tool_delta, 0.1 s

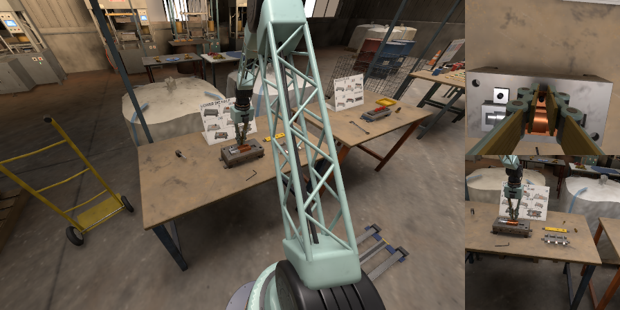R 55 664 881, 0 100 0, 93 0 38, 14. Base. Camera 775, 0 67 75, 100 0 0

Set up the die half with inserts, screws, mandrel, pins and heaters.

R500496500500500465500 B500500500
